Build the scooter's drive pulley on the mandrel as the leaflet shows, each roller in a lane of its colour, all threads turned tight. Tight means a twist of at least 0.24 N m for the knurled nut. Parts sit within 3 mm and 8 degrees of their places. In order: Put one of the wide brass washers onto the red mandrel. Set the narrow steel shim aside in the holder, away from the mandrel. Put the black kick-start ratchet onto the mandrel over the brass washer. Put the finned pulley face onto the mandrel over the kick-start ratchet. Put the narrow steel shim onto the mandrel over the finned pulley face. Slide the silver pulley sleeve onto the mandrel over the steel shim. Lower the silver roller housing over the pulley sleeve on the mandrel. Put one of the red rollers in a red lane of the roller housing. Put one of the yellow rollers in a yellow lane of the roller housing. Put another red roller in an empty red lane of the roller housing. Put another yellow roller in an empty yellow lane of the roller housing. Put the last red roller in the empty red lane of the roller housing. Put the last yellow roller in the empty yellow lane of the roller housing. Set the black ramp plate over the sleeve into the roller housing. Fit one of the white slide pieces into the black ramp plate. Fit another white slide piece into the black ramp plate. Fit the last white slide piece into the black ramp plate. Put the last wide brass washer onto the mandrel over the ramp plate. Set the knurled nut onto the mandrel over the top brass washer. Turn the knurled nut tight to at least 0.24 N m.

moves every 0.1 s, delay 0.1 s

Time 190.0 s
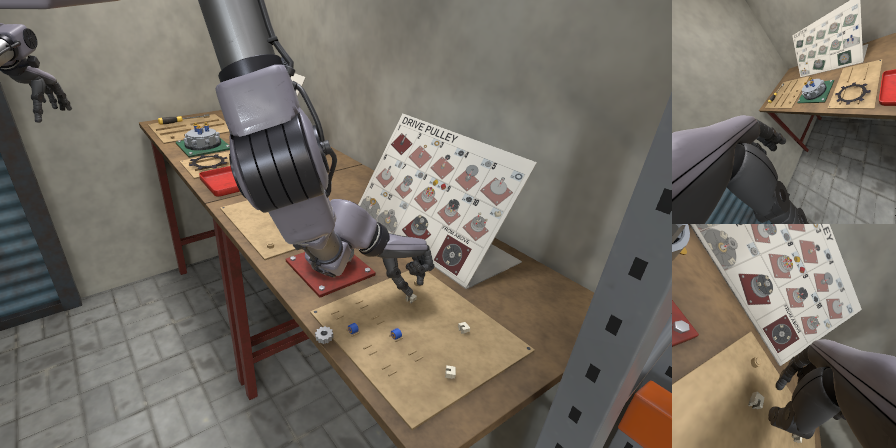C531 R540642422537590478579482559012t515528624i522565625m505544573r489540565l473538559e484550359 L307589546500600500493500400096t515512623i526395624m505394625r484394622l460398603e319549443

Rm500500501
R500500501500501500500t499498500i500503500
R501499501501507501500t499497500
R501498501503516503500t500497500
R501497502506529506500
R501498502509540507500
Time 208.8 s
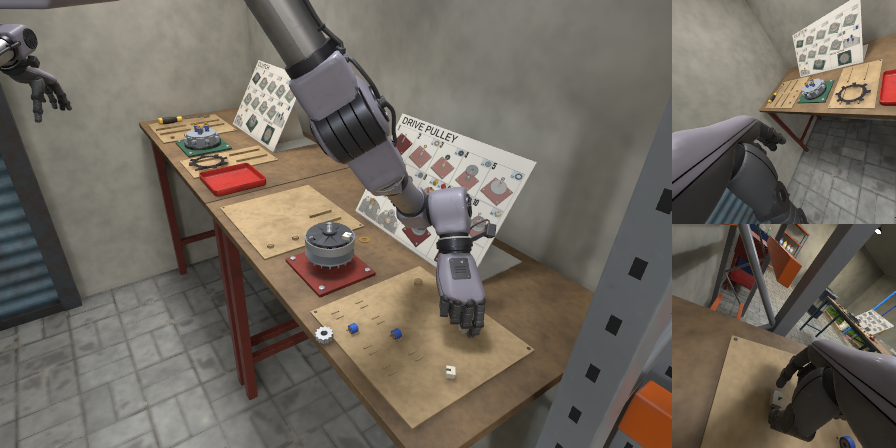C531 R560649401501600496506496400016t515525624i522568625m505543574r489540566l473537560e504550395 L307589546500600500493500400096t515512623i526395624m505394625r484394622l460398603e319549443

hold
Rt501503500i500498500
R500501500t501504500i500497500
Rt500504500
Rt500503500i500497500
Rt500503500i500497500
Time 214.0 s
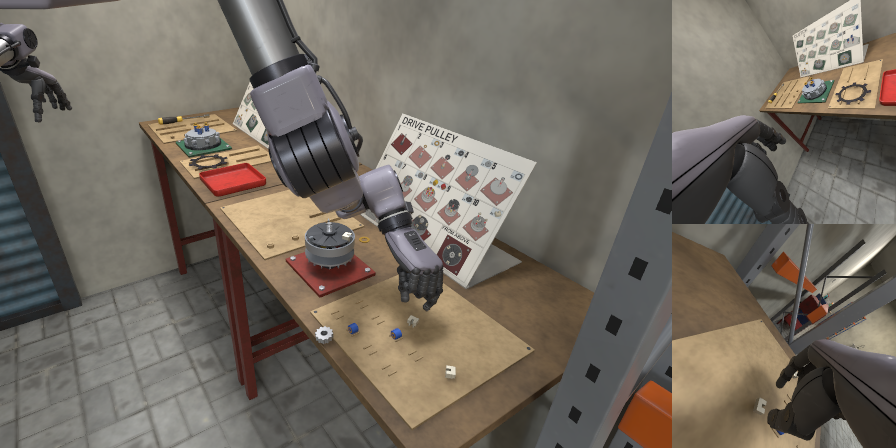C531 R537641406488597477569491428017t515524625i522568626m505543574r489540566l473538559e492553374 L307589546500600500493500400096t515512623i526395624m505394625r484394622l460398603e319549443

hold
hold
hold
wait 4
R501506499499500499500
R500512499
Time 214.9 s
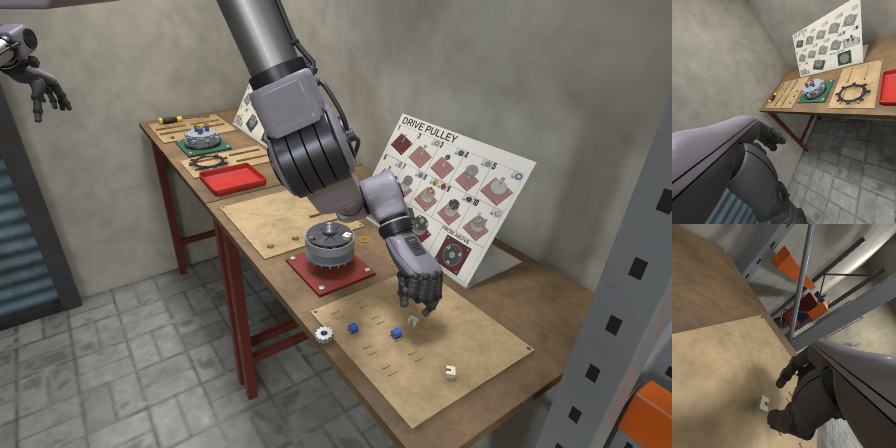C531 R538642406488597477569491428017t515524625i522568626m505543574r489540566l473538559e492553375 L307589546500600500493500400096t515512623i526395624m505394625r484394622l460398603e319549443

R499515500
R499514500
R500511500
R500507500
R500504500
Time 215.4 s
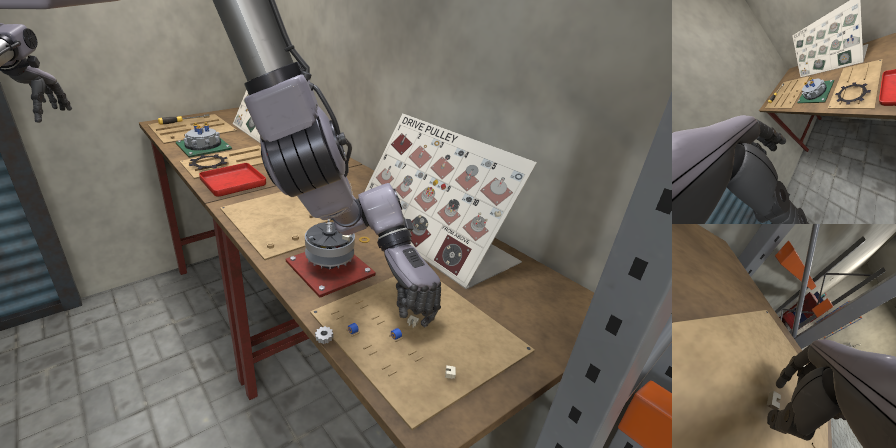C531 R537649406489596476568490428017t515524625i522568626m505543574r489540566l473538559e489556380 L307589546500600500493500400096t515512623i526395624m505394625r484394622l460398603e319549443

hold
hold
R500500500t500504500i500497500
Rt500507500i500494500
Rt500507500
Rt500506500i500494500
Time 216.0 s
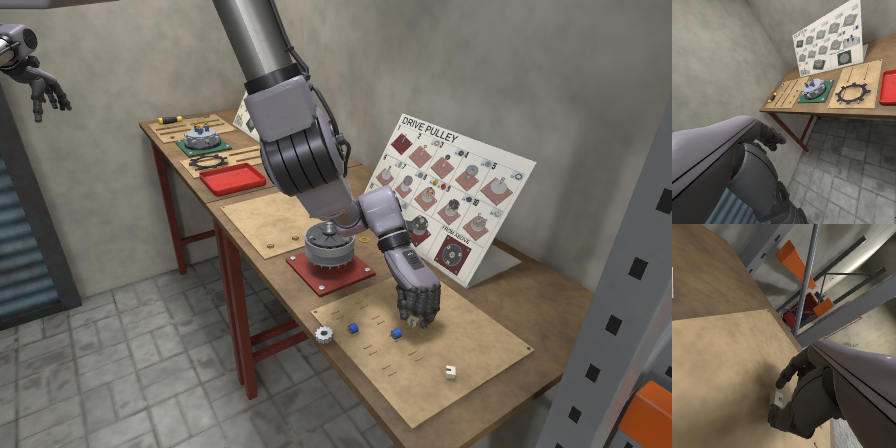C531 R538649406489596476568490428010t515529625i522564626m505543574r489540566l473538559e489556381 L307589546500600500493500400096t515512623i526395624m505394625r484394622l460398603e319549443

Rt500506500i500494500
Rt500506500i500494500
Rt501505498i500495498m500500499
Rt501509496i499491496m500500497r500500498l500500498
Rt502512495i499488494r500500497
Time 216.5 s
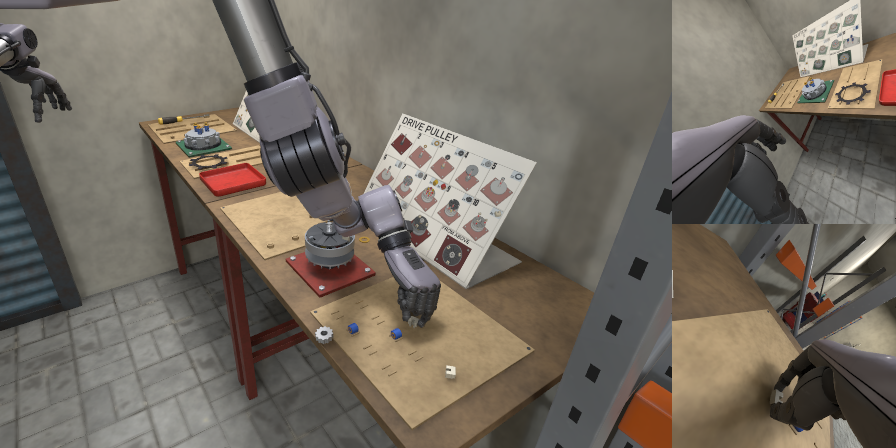C531 R538649406489596476568490428005t515532626i522561627m505543574r489540566l473538559e489556380 L307589546500600500493500400096t515512623i526395624m505394625r484394622l460398603e319549443

R500498500i499488496m500500497l500500497
R500496500m500500497r500500497
R500492500m500500497r500500497l500500498
R500489500i499488496m500500497l500500498
R500488500m500500497r500500497l500500498
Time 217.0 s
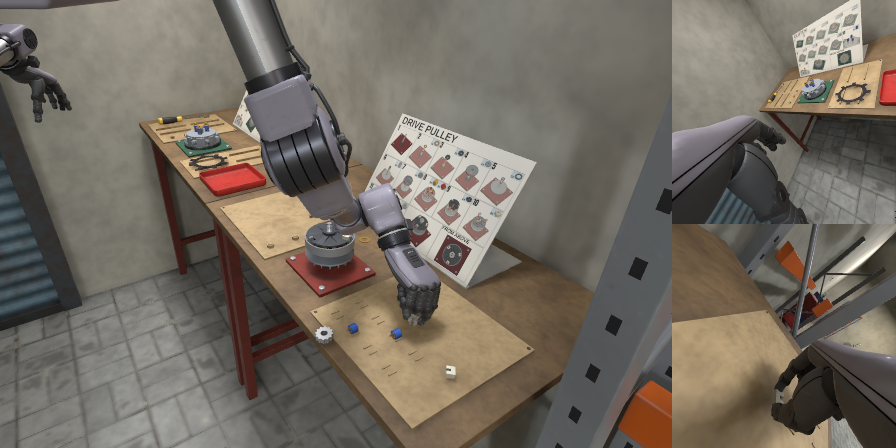C531 R537647406489596476568490428004t514533624i522560626m505543569r489540562l473538556e489555379 L307589546500600500493500400096t515512623i526395624m505394625r484394622l460398603e319549443

R501489500
R500493500m500500497r500501497l500501498
hold
Rm500500497r500501498l500501498
hold
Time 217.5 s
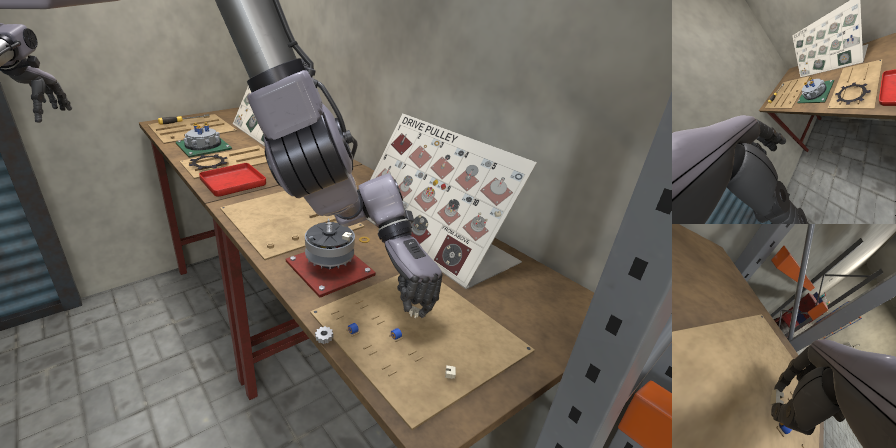C531 R537643405489596476568490428004t514533624i522560626m505544565r488541558l473539553e491554376 L307589546500600500493500400096t515512623i526395624m505394625r484394622l460398603e319549443

hold
Rt503511497m500501499r500501499l500501499
R499496502500499500500
R497490505500497500500
R492482511499488500500
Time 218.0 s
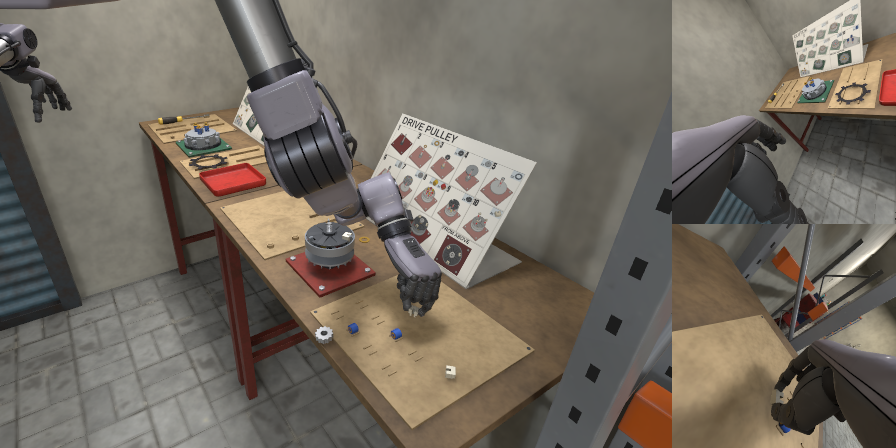C531 R537641407489596476570490429005t514533624i522560626m505544563r488542556l472540551e491554375 L307589546500600500493500400096t515512623i526395624m505394625r484394622l460398603e319549443

R485476517499474499500
R480476521499462500500
R479479522498454500500
R480484522498452500500
R479487522499450500500
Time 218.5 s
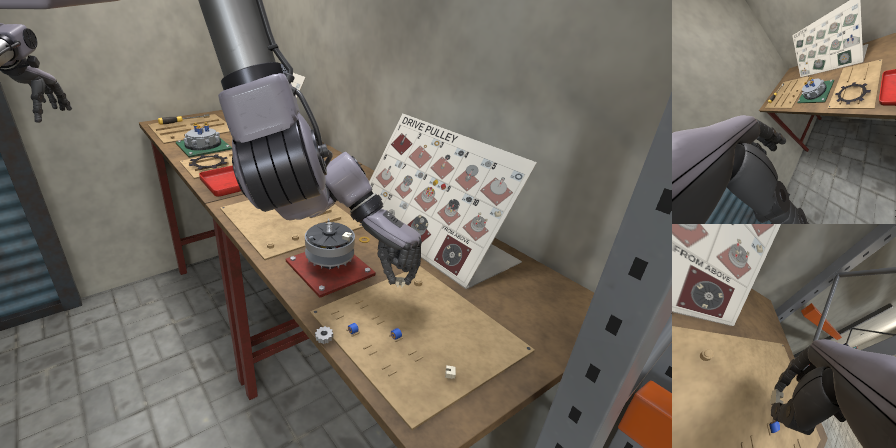C531 R529630417507596472598489485005t514533624i522560626m505544563r488542556l472540551e481553362 L307589546500600500493500400096t515512623i526395624m505394625r484394622l460398603e319549443

R479489522499450500500
R480489522499449500500
R480490522500449501500
R480491522500450502500
R481492522500450502500
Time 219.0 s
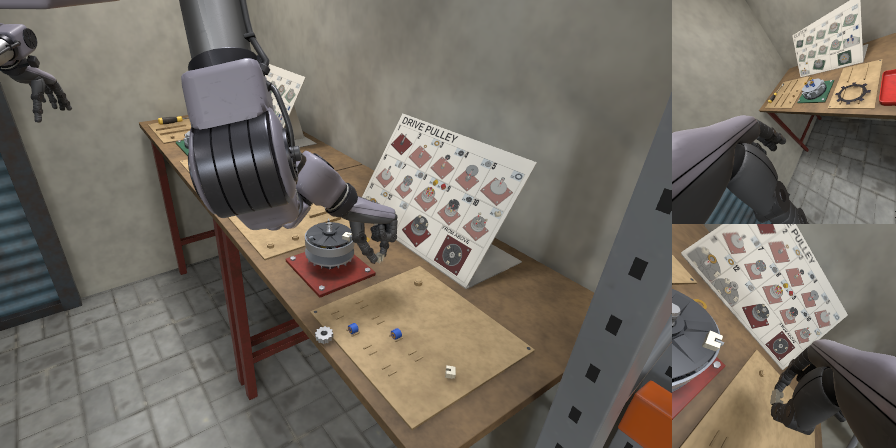C531 R520625429526595485574490566005t514533624i522560626m505544563r488542556l472540551e477545347 L307589546500600500493500400096t515512623i526395624m505394625r484394622l460398603e319549443

R482492523500449503500
R484493520501452503500
R487493519502457503500
R488494517501462503500
R490495516501466503500
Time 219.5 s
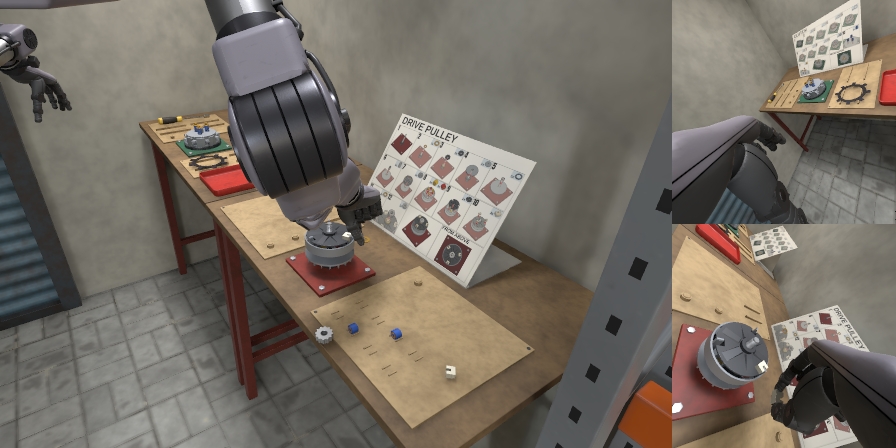C531 R512621440526596507505492600005t514533624i522560626m505544563r488542556l472540551e491536343 L307589546500600500493500400096t515512623i526395624m505394625r484394622l460398603e319549443

R492496515501470502500
R493496514501471502500
R493496514501471502500
R493497514501470502500
R493497514501470502500
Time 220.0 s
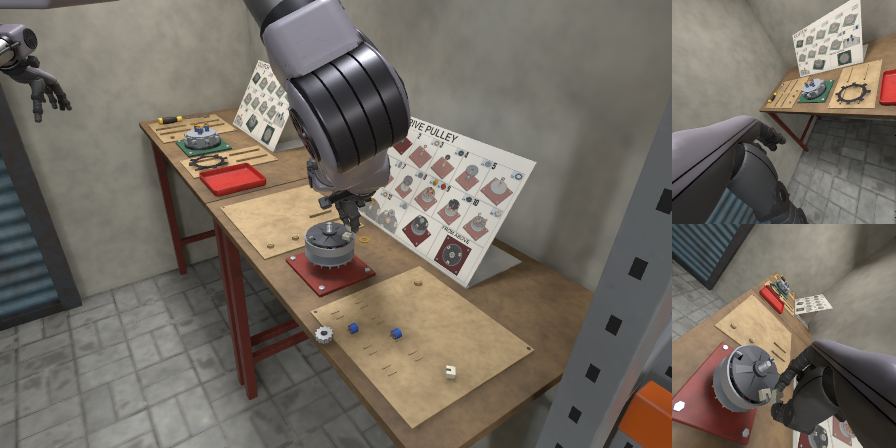C531 R508620447517597519460489591005t514533624i522560626m505544563r488542556l472540551e502533347 L307589546500600500493500400096t515512623i526395624m505394625r484394622l460398603e319549443

R492497514501469502500
R492497516501467502500t504511497r500501500
R490498521500463502500
R486498527501458502500
R483500530501463502500
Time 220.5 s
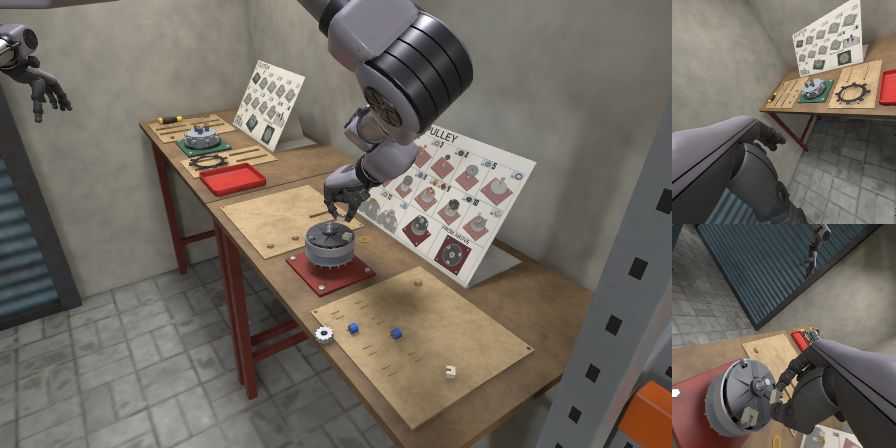C531 R503619456502596526416487553005t516533624i522560626m505544563r488543556l472540551e519528363 L308589546500600500493500400096t515512623i526395624m505394625r484394622l460398603e319549443

R483505527501475502500
R488513516499488501500
R495517507
R500513501
hold
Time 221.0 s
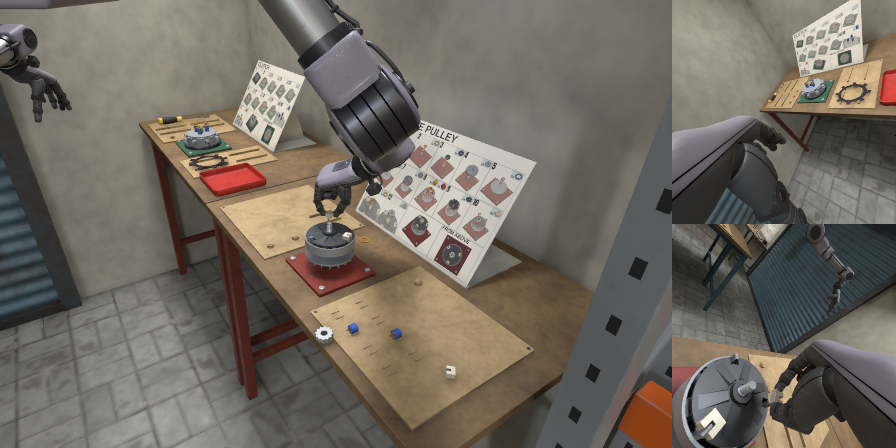C531 R497624465491596526404484525005t516533624i522560626m505544563r488543556l472540551e510544380 L307589546500600500493500400096t515512623i526395624m505394625r484394622l460398603e319549443

hold
hold
R499500500501497499500
R499500500502494498500
R498499500502493498500
R498499500502494498500
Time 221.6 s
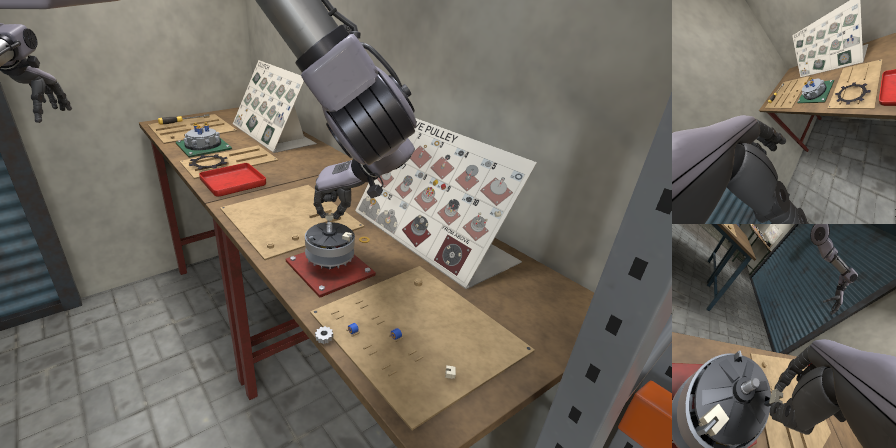C531 R497624466492596528403486520005t516533624i522560626m505544563r488543556l472540551e510544381 L307589546500600500493500400096t515512623i526395624m505394625r484394622l460398603e319549443

R499500500501496499500t501511497i499487495
hold
hold
hold
R500501500499501499500
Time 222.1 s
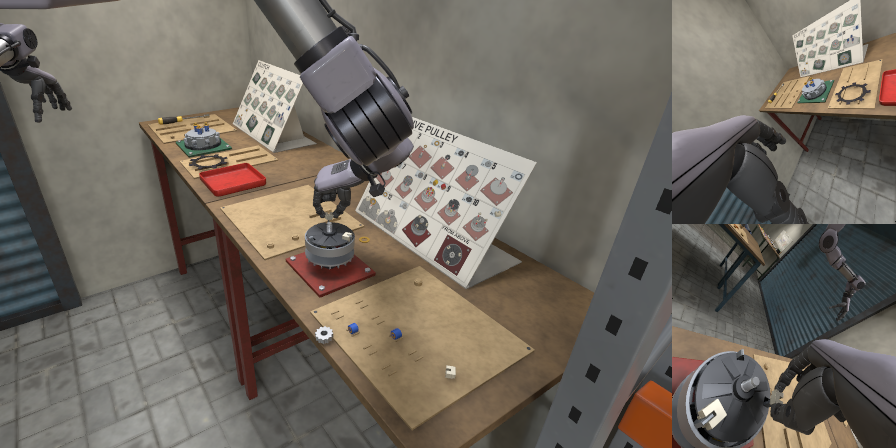C531 R497624466491595528402487515005t515532624i522559625m505544563r488543556l472540551e509545381 L307589546500600500493500400096t515512623i526395624m505394625r484394622l460398603e319549443

R499502500499503498500
R499503500
R500504499
R500505501
R500505501
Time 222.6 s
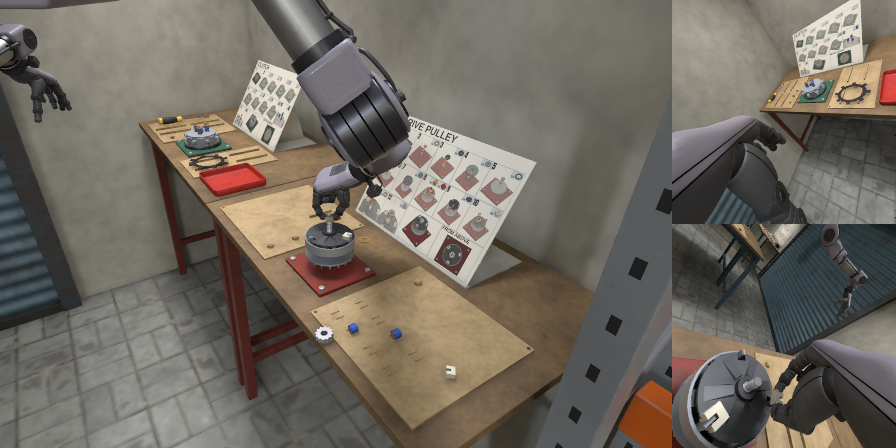C531 R497625466494596528402489518005t515532624i522559625m505544563r488543556l472540551e508546381 L307589546500600500493500400096t515512623i526395624m505394625r484394622l460398603e319549443

hold
R500501500
hold
hold
hold
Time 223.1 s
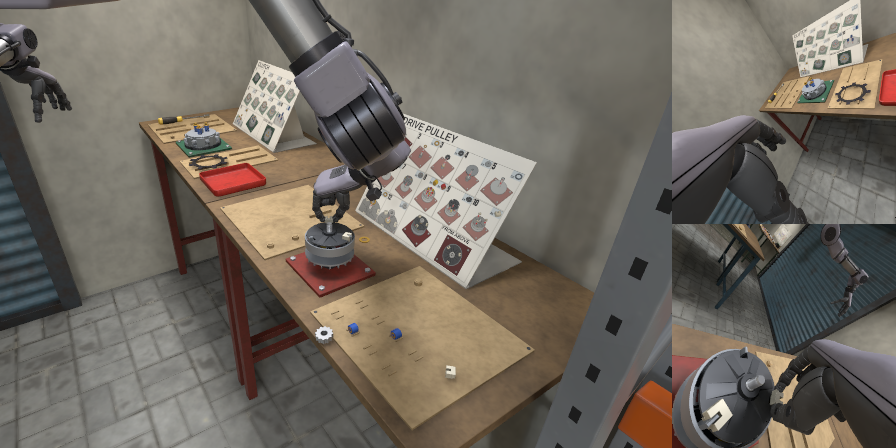C531 R497626466494596528402489518005t514532624i522559625m505544563r488543556l472540551e507546381 L307589546500600500493500400096t515512623i526395624m505394625r484394622l460398603e319549443

R500500501499501500500
R500500501497502500500
R500501501
R500502500
R500502500
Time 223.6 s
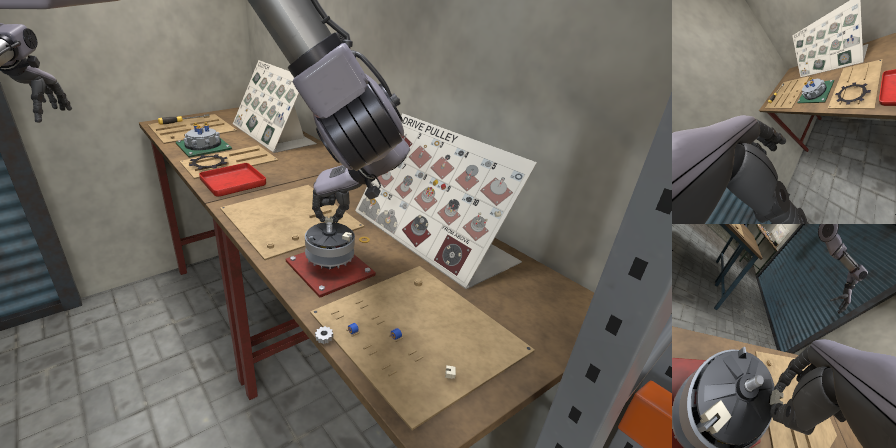C531 R497627466494597525403489520005t514532624i522559625m505544563r488543556l472540551e507547382 L307589546500600500493500400096t515512623i526395624m505394625r484394622l460398603e319549443

R499502500
R498501500500496500500
R497501500500492500500
Rt504512497i499489496
R499501500500500500500t503509498i499491497
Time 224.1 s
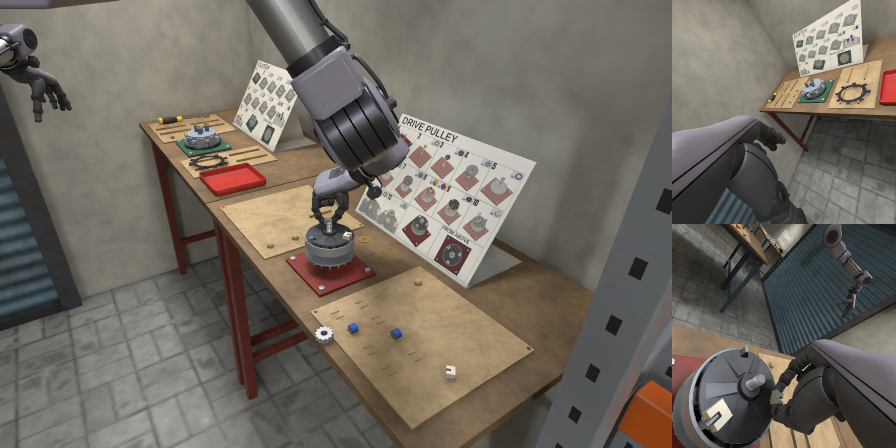C531 R496627466493597525401489513005t515532624i522559625m505544563r488543556l472540551e506548384 L307589546500600500493500400096t515512623i526395624m505394625r484394622l460398603e319549443

Rt501503499i500497499
Rt499500500i500501500
Rt499499500
Rt500499500i500501500
Rt500499500
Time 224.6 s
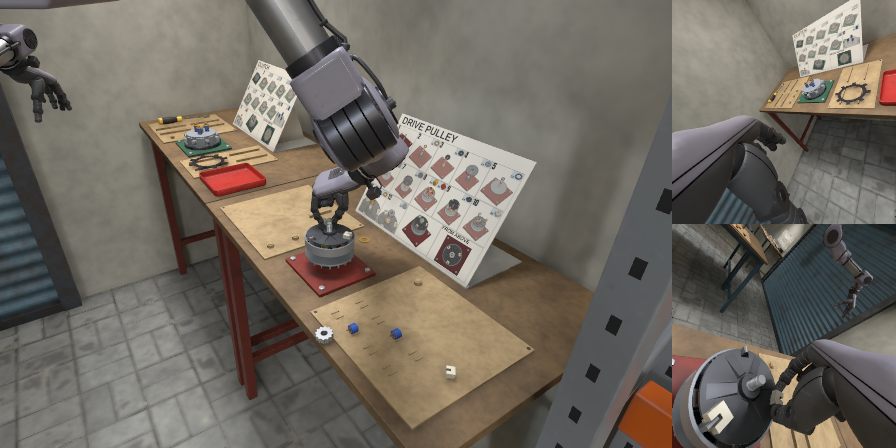C531 R496627466493597525402489514007t514531625i522561626m505544563r488543556l472540551e506548383 L307589546500600500493500400096t515512623i526395624m505394625r484394622l460398603e319549443

Rt500497500i500503500
Rt500496500
Ri500502500
Rt501497500
hold
hold
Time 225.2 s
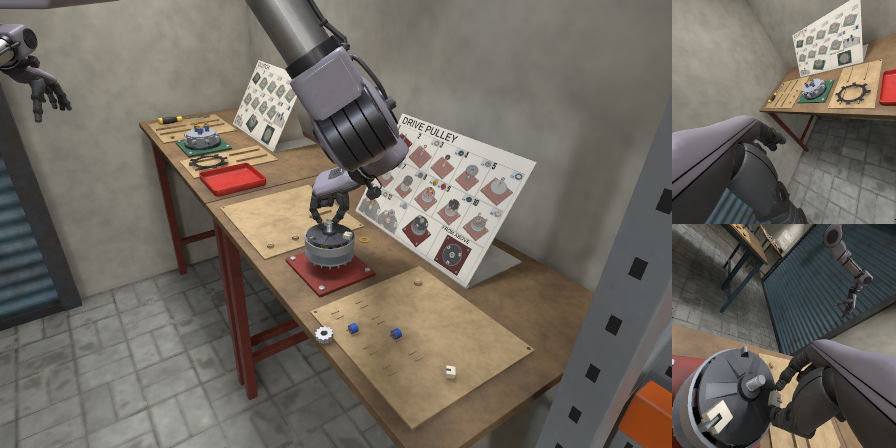C531 R496627466493597525402489514012t514527624i522564626m505544563r488543556l472540551e506548383 L307589546500600500493500400096t515512623i526395624m505394625r484394622l460398603e319549443

hold
R500493500
R501485499t500498500i500502500m500500501
R503479497t500497500i500504500m500499505r500498504l500499504
R505479492499499500500t500498500m500500506r500497506l501498505
R512484479498497500500m500500506r500497507l501498506
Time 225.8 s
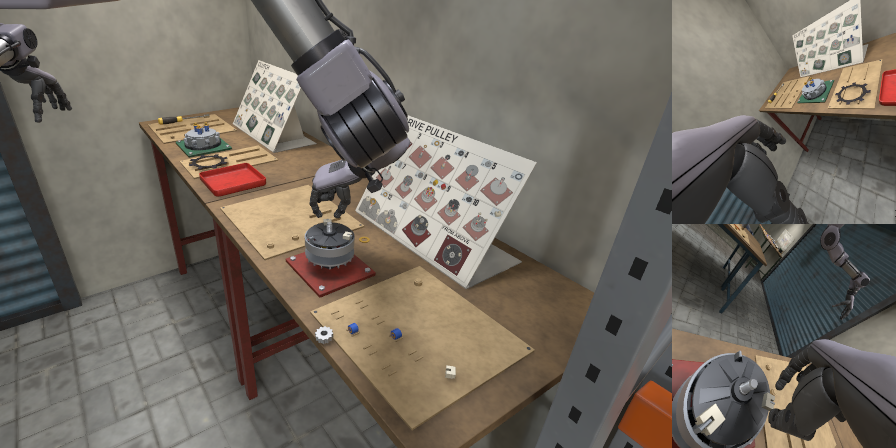C531 R496621465493597525402489514016t514525624i522566626m505544565r488542558l473539553e511543380 L307589546500600500493500400096t515512623i526395624m505394625r484394622l460398603e319549443

R520492466497493500500m500500506r500499506l500499505
R528497454495487499500m500499505r500500504
R531499451493481498500
R532501449491477497500m500500502r500500501l500500501
R532503448490476497500
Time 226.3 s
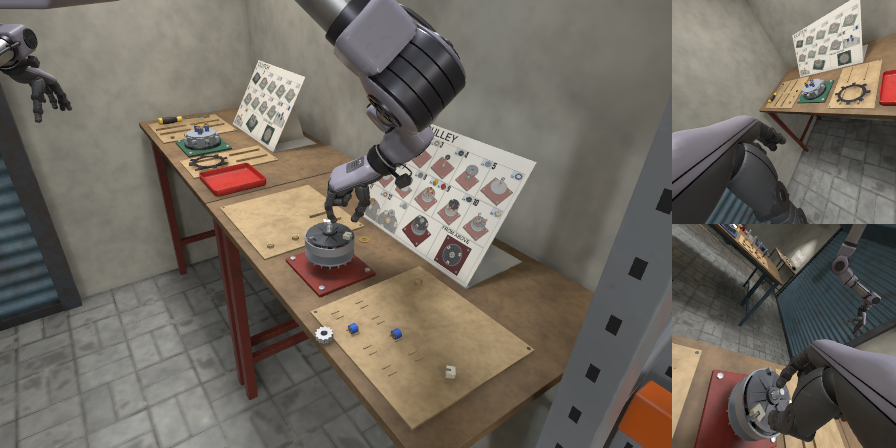C531 R508618445491598515400492494017t515524624i522568626m505543573r489540565l473538559e524529375 L307589546500600500493500400096t515512623i526395624m505394625r484394622l460398603e319549443

R531505448490475496500
R531506448491475494500
R530508448491475493500
R529508449491475493500
R529510449492475492500
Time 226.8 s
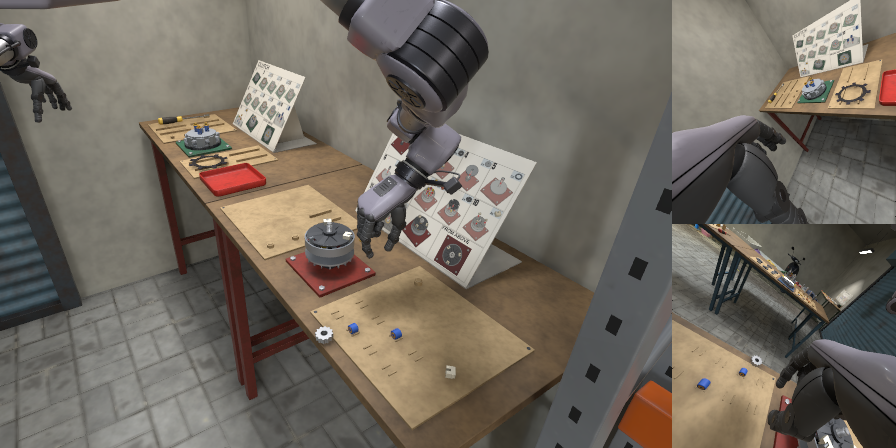C531 R523621417497600497412496454017t515524624i522568626m505544574r489540566l473538559e525526372 L307589546500600500493500400096t515512623i526395624m505394625r484394622l460398603e319549443

R530511448493475491500
R528513448494475491500
R529515447495475490500
R528519449496477491500
R527522451497480491500
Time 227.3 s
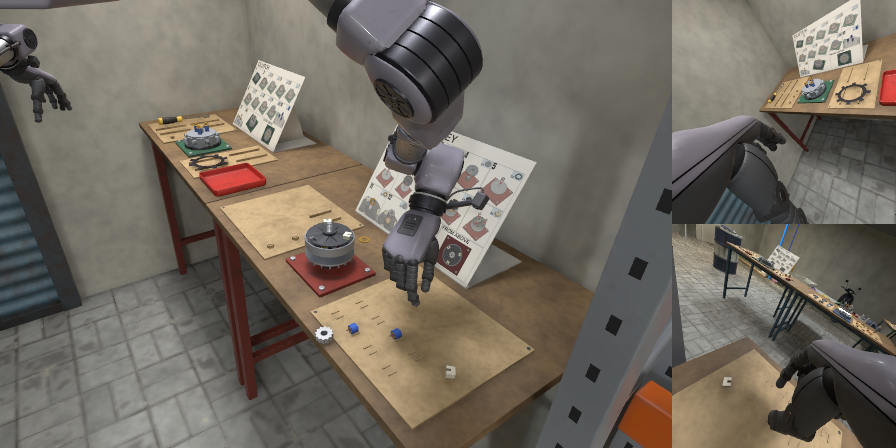C531 R537626393513599489436500423017t515524624i522568626m505544574r489540566l473538559e521526364 L307589546500600500493500400096t515512623i526395624m505394625r484394622l460398603e319549443

R522527460498486494500
R516530470499492496500
R508528485500496498500
R502522494
R499513500
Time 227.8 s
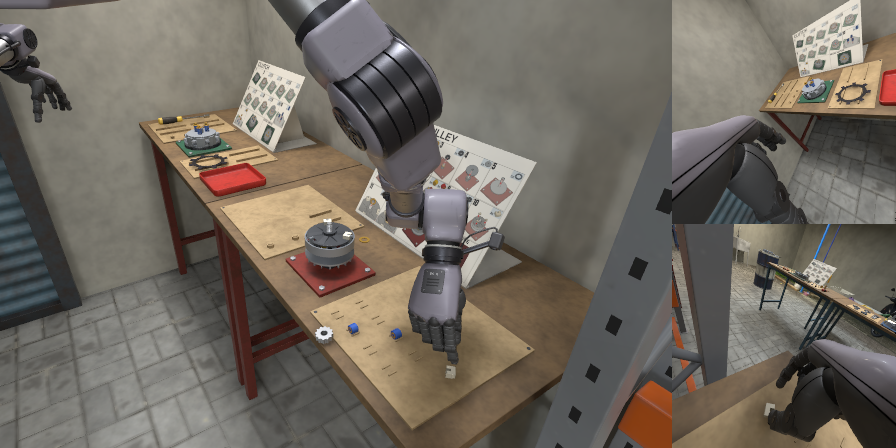C531 R548640375523597491455502411017t515524624i522568626m505544574r489540566l473538559e509537361 L307589546500600500493500400096t515512623i526395624m505394625r484394622l460398603e319549443

hold
hold
R499500500
R499501500
R500507500
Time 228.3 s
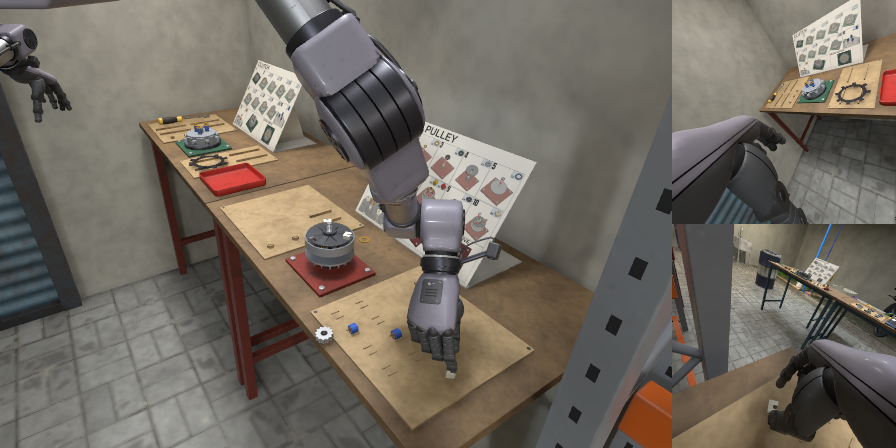C531 R547642375524597491455503411017t515524624i522568626m505544574r489540566l473538559e508538361 L307589546500600500493500400096t515512623i526395624m505394625r484394622l460398603e319549443

R500513500
R500515500
R500513500
R501510500
R500508500
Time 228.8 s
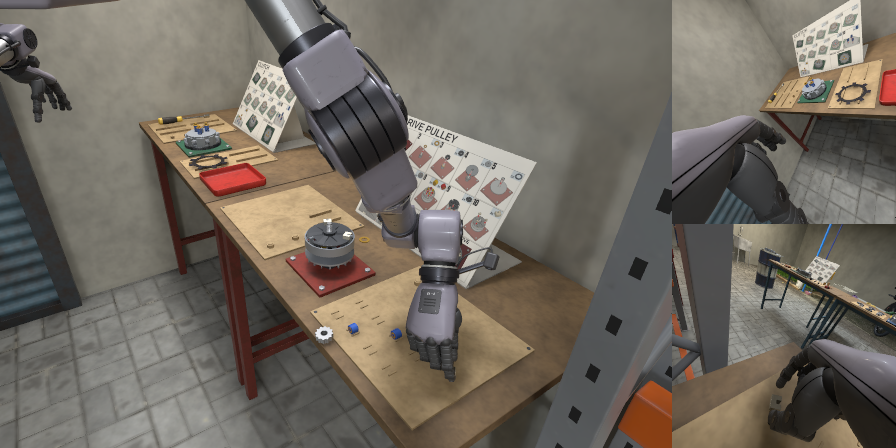C531 R547648375524597491455503411017t515524624i522568626m505544574r489540566l473538559e504544367 L307589546500600500493500400096t515512623i526395624m505394625r484394622l460398603e319549443

hold
hold
hold
Rt501504500i500496500
Rt500505500i499495500
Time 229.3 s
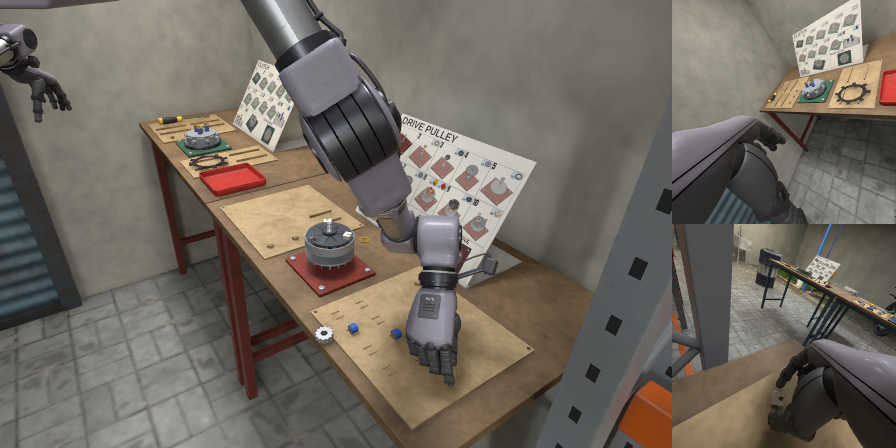C531 R547649375524597491455503411017t515524624i522568626m505544574r489540566l473538559e504544368 L307589546500600500493500400096t515512623i526395624m505394625r484394622l460398603e319549443

Rt500505500i499495500
R500500500t500504500i500495500
Rt500504500i499495500
Rt500504500i499494500
Rt501500500i500498500
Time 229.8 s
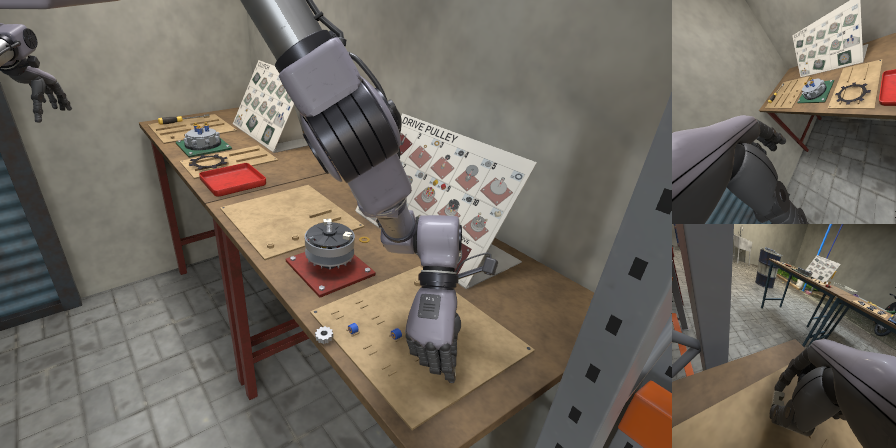C531 R547649375524597491455503411007t515531625i522560626m505544574r489540566l473538559e504544368 L307589546500600500493500400096t515512623i526395624m505394625r484394622l460398603e319549443

Rt501504499i500495498
Rt501509497i499491496m500500497r500500498l500500498
Rt501512496i499489495r500500497
R500499500i499490496m500500497l500500497
R500497500t502512497i499489497m500500497r500500497
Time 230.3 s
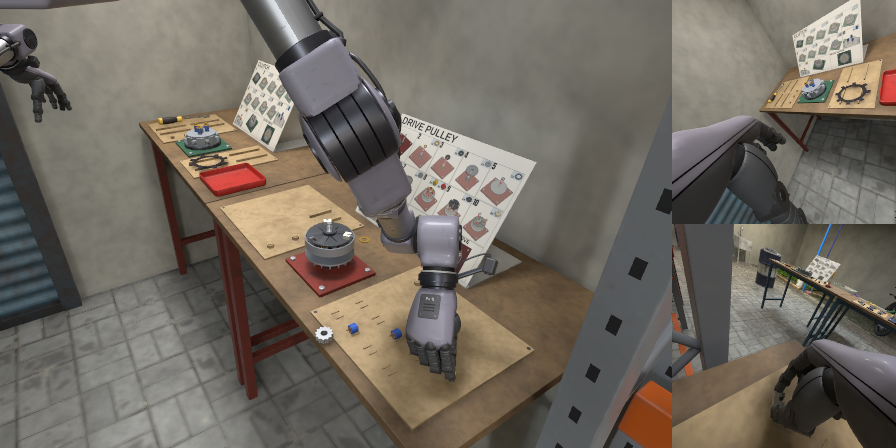C531 R547649375524597491455503411005t514532624i521559625m505544571r489540563l473538557e504544368 L307589546500600500493500400096t515512623i526395624m505394625r484394622l460398603e319549443

R500494500m500500497r500500497l500500498
R500491500i499489496m500500497l500500498
R500489500m500500497r500500497l500500498
R500488499
R500490500t503511497m500500497r500501497l500501498
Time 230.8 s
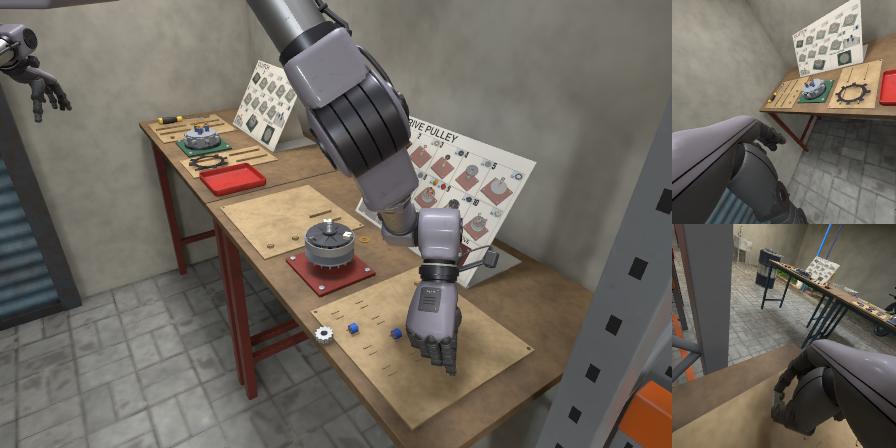C531 R547645375524597491455503411005t514532624i521559625m505544567r489540559l473538554e506541363 L307589546500600500493500400096t515512623i526395624m505394625r484394622l460398603e319549443

R500495500
Rm500500497l500501498
Rm500501498r500501499l500501498
hold
R498497502499501500500
R495490505499502499500r500501499l500501499
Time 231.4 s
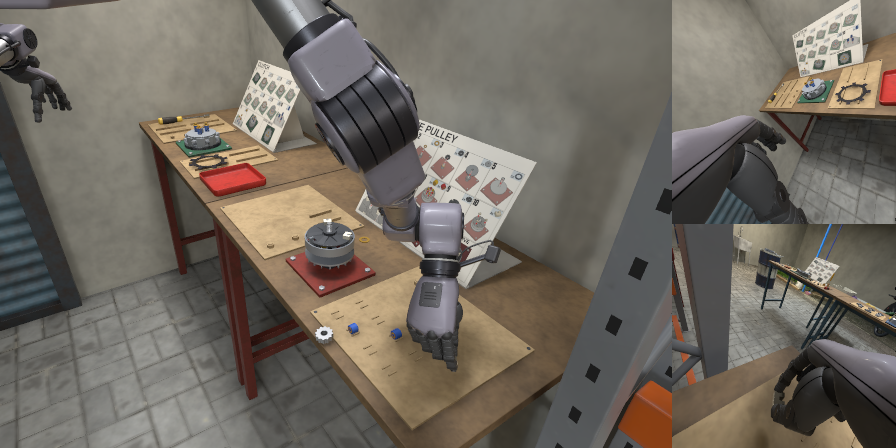C531 R547643375524597490455503411005t514532624i521559625m505545563r488542556l472539551e507539363 L307589546500600500493500400096t515512623i526395624m505394625r484394622l460398603e319549443

R488483513499510499500
R478478522499523498500
R472478529499536498500
R471481529498545497500
R473486526499550496500
